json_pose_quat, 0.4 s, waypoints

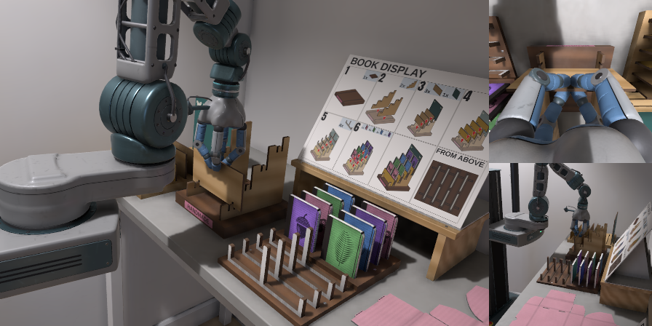R 437 105 135, -5 -1 -100, 60 80 -4, 6, tips 0 -12 156, 12 0 156, 0 12 156, -12 0 156. Base. Camera 2 -690 492, 50 79 -36, 86 -51 8
{"arm": {"position": [0.437, 0.105, 0.135], "rotation": [0.024, -0.316, -0.948, 0.012], "gripper": 0.006, "thumb": [0.000, -0.012, 0.156], "index": [0.012, 0.000, 0.156], "middle": [0.000, 0.012, 0.156], "ring": [-0.012, 0.000, 0.156]}, "base": [0.000, 0.000, 0.000]}

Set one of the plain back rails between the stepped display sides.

{"arm": {"position": [0.437, 0.106, 0.124], "rotation": [0.023, -0.316, -0.948, 0.012], "gripper": 0.000, "thumb": [0.000, 0.009, 0.142], "index": [-0.021, 0.000, 0.131], "middle": [0.000, -0.021, 0.131], "ring": [0.022, 0.000, 0.131]}}
